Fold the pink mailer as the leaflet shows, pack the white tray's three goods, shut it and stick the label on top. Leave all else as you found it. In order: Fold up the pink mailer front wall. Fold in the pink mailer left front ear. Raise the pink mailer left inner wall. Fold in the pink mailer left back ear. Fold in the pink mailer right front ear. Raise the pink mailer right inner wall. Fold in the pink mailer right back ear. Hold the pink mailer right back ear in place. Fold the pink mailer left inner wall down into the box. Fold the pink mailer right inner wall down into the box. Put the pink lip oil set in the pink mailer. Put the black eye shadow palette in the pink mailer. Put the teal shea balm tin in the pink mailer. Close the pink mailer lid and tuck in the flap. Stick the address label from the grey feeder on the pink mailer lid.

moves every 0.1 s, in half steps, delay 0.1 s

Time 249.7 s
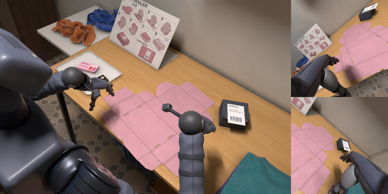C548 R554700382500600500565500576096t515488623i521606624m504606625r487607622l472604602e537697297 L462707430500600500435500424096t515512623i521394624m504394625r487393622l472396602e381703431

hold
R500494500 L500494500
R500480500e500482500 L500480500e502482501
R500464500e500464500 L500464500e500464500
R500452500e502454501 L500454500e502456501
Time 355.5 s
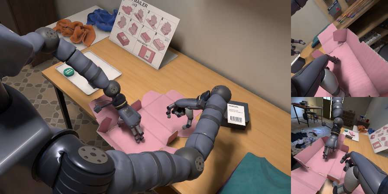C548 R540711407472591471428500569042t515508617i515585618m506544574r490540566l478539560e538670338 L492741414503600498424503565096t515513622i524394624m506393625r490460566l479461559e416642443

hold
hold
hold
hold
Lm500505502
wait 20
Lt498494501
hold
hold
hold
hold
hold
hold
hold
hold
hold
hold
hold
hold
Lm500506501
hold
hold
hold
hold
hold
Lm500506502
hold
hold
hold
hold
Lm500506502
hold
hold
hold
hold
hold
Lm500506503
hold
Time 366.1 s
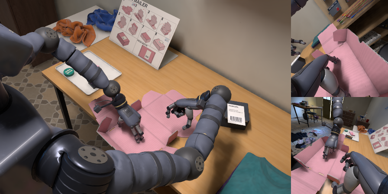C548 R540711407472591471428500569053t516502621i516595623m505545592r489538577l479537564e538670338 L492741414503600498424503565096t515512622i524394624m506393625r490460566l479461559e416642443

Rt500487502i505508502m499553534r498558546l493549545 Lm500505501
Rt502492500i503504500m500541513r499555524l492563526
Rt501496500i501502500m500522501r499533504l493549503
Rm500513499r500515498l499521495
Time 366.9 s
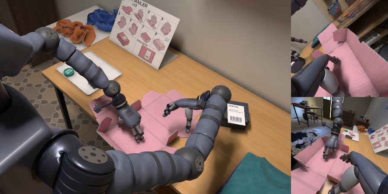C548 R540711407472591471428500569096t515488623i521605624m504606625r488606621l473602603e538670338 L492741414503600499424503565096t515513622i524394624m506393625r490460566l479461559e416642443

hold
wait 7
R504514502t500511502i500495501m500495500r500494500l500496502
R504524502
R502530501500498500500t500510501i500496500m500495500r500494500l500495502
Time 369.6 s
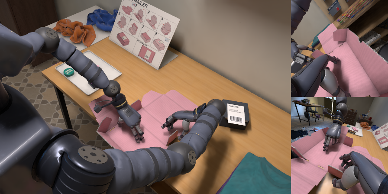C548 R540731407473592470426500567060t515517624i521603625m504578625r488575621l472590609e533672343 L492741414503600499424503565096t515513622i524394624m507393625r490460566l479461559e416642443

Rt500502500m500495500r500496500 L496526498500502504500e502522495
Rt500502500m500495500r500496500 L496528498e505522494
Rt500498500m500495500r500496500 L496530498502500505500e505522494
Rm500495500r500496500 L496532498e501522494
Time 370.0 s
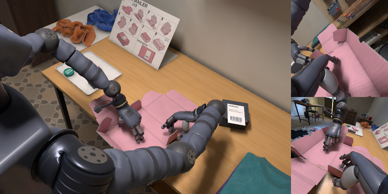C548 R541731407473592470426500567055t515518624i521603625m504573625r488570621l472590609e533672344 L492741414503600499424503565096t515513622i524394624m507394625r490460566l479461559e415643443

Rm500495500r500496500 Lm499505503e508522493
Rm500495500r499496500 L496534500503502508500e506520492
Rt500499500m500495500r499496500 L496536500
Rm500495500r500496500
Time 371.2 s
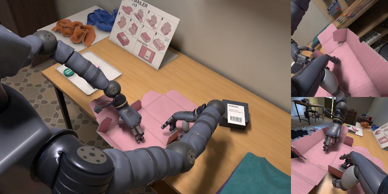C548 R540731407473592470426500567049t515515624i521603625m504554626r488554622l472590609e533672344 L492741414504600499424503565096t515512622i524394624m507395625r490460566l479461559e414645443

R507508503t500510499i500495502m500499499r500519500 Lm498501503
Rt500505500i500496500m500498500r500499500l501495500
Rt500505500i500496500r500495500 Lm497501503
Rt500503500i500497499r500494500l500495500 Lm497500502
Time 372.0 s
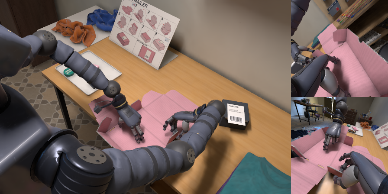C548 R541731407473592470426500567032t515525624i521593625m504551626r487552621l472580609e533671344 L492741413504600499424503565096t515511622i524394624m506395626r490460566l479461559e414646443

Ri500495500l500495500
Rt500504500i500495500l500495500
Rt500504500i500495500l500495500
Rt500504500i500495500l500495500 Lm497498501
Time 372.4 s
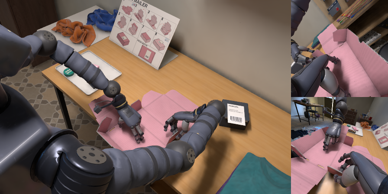C548 R541731407473592470426500567025t515529624i521587625m504551626r487551621l472574609e533671344 L492741413504600499424503565096t515512622i524394624m506395626r490460566l479461559e413646443

Rt500504500i500495500l500495500
Rt500504500i500495500l500495500 Lm497497501
Rt500504500i500495500l500495500
Rt499504500i500495500l501495500 Lt501495501
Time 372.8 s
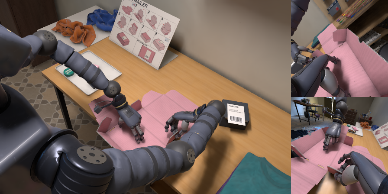C548 R541731407473592470426500567018t516533624i521581625m504551626r487551621l472569609e533671344 L492741413503600499424503565096t515512622i524394624m506395625r490460566l479461559e414645443

Rt500499500i500495500l501495500 Lm498496501
Ri500495500l501495500
Rt500498500i500495500l500495500 Lt501496501
Ri500495500l500495500
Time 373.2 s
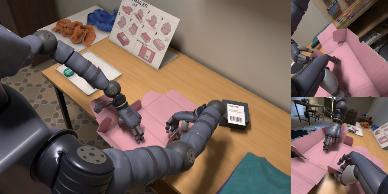C548 R541731407473592470426500567015t515533624i521574625m504551626r487551621l472562609e533671344 L492741414503600500424503565096t515511622i524394624m506395625r490460566l479461559e414645443

Ri500495500l500495500
Ri500495500l500495500 Lm497496502
Ri500495500l500495500 Lm497495502
Ri500495500l500496500
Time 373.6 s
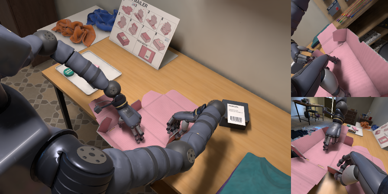C548 R541731407473592470426500567012t515532625i521568625m504551626r487551621l472556609e533671344 L492741414503600500424503565096t515511622i524394624m506395625r490460566l479461559e414645443

Ri500495500
Ri500495500 Lt501496501
Ri500495500 Lm497494501
Ri500495500
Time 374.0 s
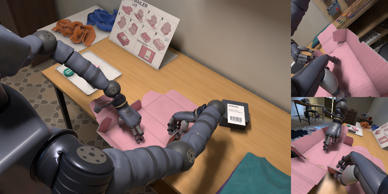C548 R541731407473592470426500567010t515532625i521563625m504551626r487551621l472553609e533671344 L492741414504600499424503565096t515511622i524394624m506395626r490460566l479461559e414645443

Ri500495500
Ri500494500
Ri500494500
Ri500494500 Lm497493500
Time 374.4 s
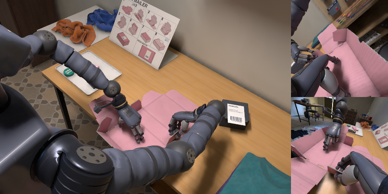C548 R541731407473592470426500567006t515532625i521556626m504551626r487551621l472553609e533671344 L492741414504600499424503565096t515511622i524394624m506395626r490460566l479461559e414645443

Rt500505499i500497499m500499499
Rt501517495i500493497m500496498
Rt503527490i499489494m500492496r500498500l500499500 Lt502496501
Rt503528488i499487494m500490495r500496500l500496500
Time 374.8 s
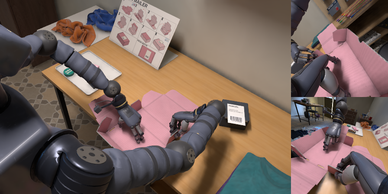C548 R541731407473592470426500567000t515538624i521551624m504551625r487551621l472553609e533671344 L492741414503600500424503565096t515511622i524394624m506394625r490460566l479461559e414645443

Ri499487494m501489494r501496498 Lm497493500
Rm502488494r501495498
Rr501495498
Rr501496498 Lm497492501
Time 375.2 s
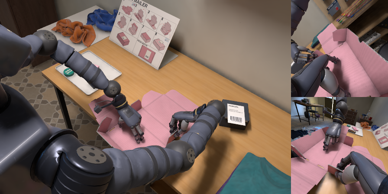C548 R541731407473592471426500567000t516538624i522551624m507550625r487550621l472549609e533671344 L492741414503600500424503566096t515511622i524394624m506394625r490460566l479461559e414645443

hold
hold
hold
Lm497492500
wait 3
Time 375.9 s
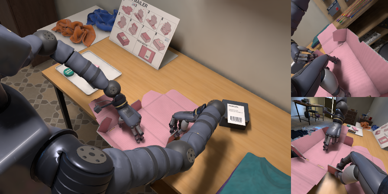C548 R541731407473592471426500567000t516538624i522550624m508550625r488550621l472549609e533671344 L492741414503600500425503566096t515510622i524394624m507394625r490460566l479461559e414645443

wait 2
R506504501500500500500t503527488m497488494r501496498
R502500496509500491500
R495496491519500482500 Lm496491500
R492492488525500478500m502490495
R491492485526500477500
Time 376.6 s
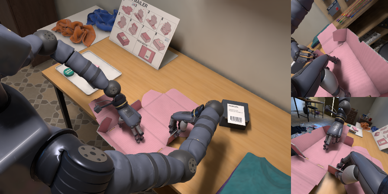C548 R540730406482596479426500567000t515538624i522550624m502550626r488550621l472549609e535678331 L492741414503600500425503566096t515510622i524394624m507394625r490460566l479461559e414645443

R489494486526502477500
R489496486526502477500t504526488m501489493e506518417 Lm496491499
R488496483526500477500
R486498483528500477500
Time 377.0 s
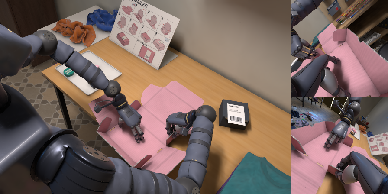C548 R538729404498600496426501567000t515538624i522550624m505550626r488550621l472549609e536682317 L492741414503600499425503566096t515511622i524394624m506393625r490460566l479461559e414645443

R482498486525506478500 Lm498497501
R478500486523512478500i498489495m499488493 Lm499501502
R473502486521516479500 Lt500495501m499504502
R473504486521520479500 Lm500506502
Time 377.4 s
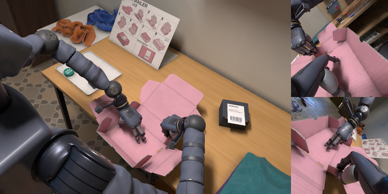C548 R534728400518597517430501571000t515538624i521550624m503550626r488551621l472549609e534685299 L493741414502600500424501565096t516512622i524394624m504385624r490460566l479461559e415645443

R473508488518522480500t506526488m503489494 Lm500507503
R472510490515526481500 Lt500495501m500509503
R471514491514528482500 Lm501511503
R471518491513528482500 Li499500500m501512504
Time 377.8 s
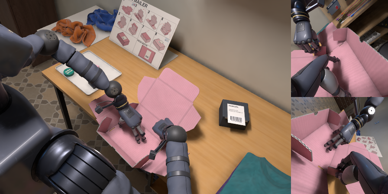C548 R529728398536590525443501582000t513537624i520549624m501550626r488552622l472549609e526690289 L493741414502600500424501565096t516512622i524394624m505385623r490460566l479461559e415645443

R473522492510530483500t507527488i500492496 Lt499495501m501514504
R473524492510532483500 Lm501515504
R475528493507532484500 Lm502517504
R476530494506530483500t509528488i499493497r501493497 Lm502518504
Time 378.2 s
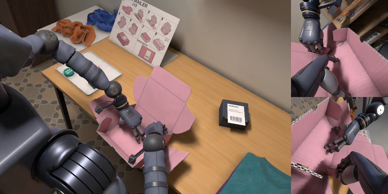C548 R524729397552582524458500591000t512537624i521548623m501550626r488552622l472549609e514697286 L493741413502600500424502565096t516513622i524395624m505386624r490460566l479461559e415645443

R485528495503520488500 Lm502520504
R495524496501510498500 Lm502521504
R503520497 Lt498494502m502522504
R505520498i499492496m503488494r501495498 Lm502524504
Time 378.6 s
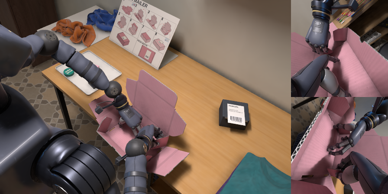C548 R520732396563575520471499596000t513537624i521549624m502550625r487551621l472549609e500703286 L493741413502600500424502565096t516513622i523395624m505386624r490460566l479461559e415645443

Li500499500m502525504
R506518501 Lt498493501i500499499m502525503
Lm502526503
Rt509528487m497488493 Lm503526503
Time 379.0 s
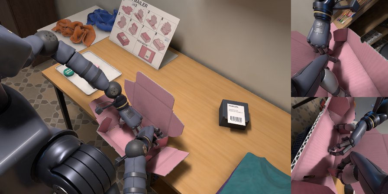C548 R520733396563576520471499596000t513537624i520549624m508550625r488551621l472549609e500703286 L493741413503600500424503564096t515515622i523395625m505389624r490460566l479461559e415645443

Lm502526504
Li501496498m502524503
Rt511527487m502488493 Lt498495501
L488538503502502510500i501496499
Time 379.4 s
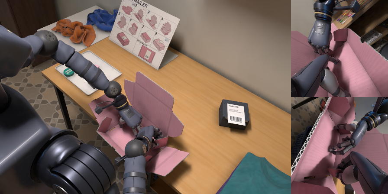C548 R520733396562576519471499596000t512537624i520549624m502550625r488551621l472549609e500703286 L493741413504600500424503565096t515512622i523397625m507397625r490460566l479461559e415645443

Li500497499m501516503
Lm500514503
Lm500512504
Lm500511504
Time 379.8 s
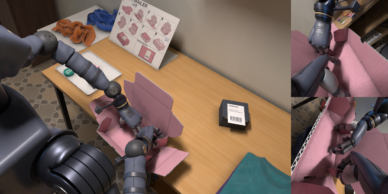C548 R520733396562576519471499596000t514538623i520550624m507550625r488551621l472549609e500703286 L493741413504600499424503564096t515512622i524394624m507400625r490460566l479461559e414646443

L488538501m500510504
Lm500509503
Rt511527488m499487492 Lm500508503
Lm500507502
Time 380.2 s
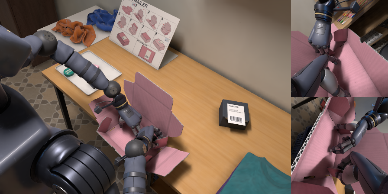C548 R520733396562576519471499596000t514538623i520550624m507550625r488551621l472549609e500703286 L493741413504600499424504564096t515511622i524394624m507399626r490460566l479461559e414646443

Lm500506502
Rm502489494 Lm500505502
Lt499497500m500504502
Lm500503502
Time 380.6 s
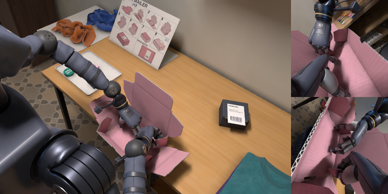C548 R520733396562576519471499596000t514537624i520549624m502550625r488551621l472549609e500703286 L493741413504600500424503565096t514510622i524394624m507398626r490460566l479461559e414645443

Lt500497500m500502502
Lm500501503
Lm500501503
Lt500498501m499500503
Lm499499502
hold
Lm499497501
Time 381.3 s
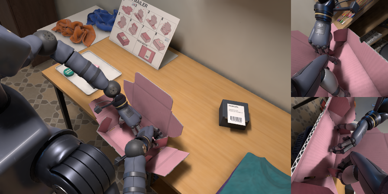C548 R520733396562576519471499596000t514537624i520549624m502550625r488551621l472549609e500703286 L493741413504600500424503565096t514510623i523394624m506398626r490460566l479461559e414645443

Lt501498500m500496501
Rt512528488i500492497m503488494
Lm500495501
Lm499495501
Rt511527488i500491496m500487492 Lm499494501
Lt502499500m499494501
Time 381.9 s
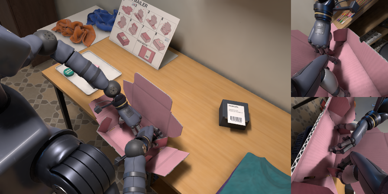C548 R520733396562576519471499596000t515538624i521550624m506550626r488551621l472549609e500703286 L493741414503600500424503565096t515509622i523394624m506397625r490460566l479461559e414645443

Lm499493501
Lt502499501
Lm499492501
hold
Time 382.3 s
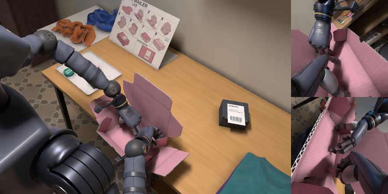C548 R520733396562576519471499596000t515538624i522550624m503550625r488551621l472549609e500703286 L493741414503600500424503565096t515509622i524394624m506397625r490460566l479461559e414645443

Lm499491500
Lm499490500
hold
Lt503500500m499489500
hold
Lm499488500
hold
Lm499487499
hold
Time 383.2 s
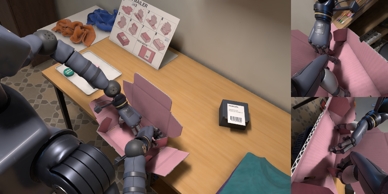C548 R520733396562576519471499596000t515538624i522550624m503550625r488551621l472549609e500703286 L492741414503600500424503565096t515508623i523394624m507396626r490460566l479461559e414645443

Lm499488499
Lm499495500
Lm499499500
Lm499501500
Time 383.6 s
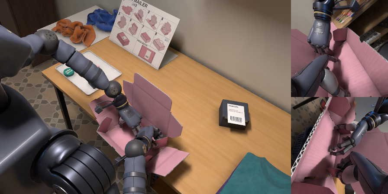C548 R520733396562576519471499596000t515538624i522550624m503550625r488551621l472549609e500703286 L493741414502600501424501565096t515509623i524394624m506385625r490460566l479461559e415644443

Rt511527487m503486492 Lm499503501
Lt504499500m499505501
Lm499506502
Lm499507503
